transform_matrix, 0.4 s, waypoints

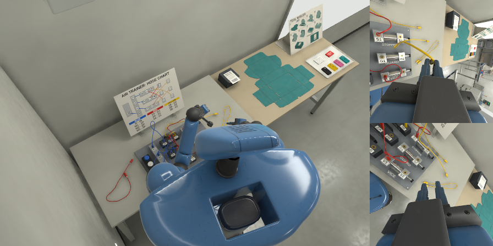R 434 -279 220, 60 30 -74, 79 -37 50, 22. L 532 -149 295, 45 -51 -73, 9 -79 60, 11. Base. Camera -262 286 1586, 49 -20 -85, -32 -95 4
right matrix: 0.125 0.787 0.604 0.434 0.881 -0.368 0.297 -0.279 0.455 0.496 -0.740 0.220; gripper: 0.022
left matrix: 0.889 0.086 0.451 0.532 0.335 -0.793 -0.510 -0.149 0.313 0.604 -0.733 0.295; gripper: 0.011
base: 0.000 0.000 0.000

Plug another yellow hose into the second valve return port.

right matrix: 0.125 0.786 0.605 0.434 0.882 -0.368 0.296 -0.279 0.455 0.496 -0.739 0.220
left matrix: 0.858 0.135 0.495 0.495 0.352 -0.856 -0.377 -0.075 0.373 0.498 -0.783 0.242; gripper: 0.000
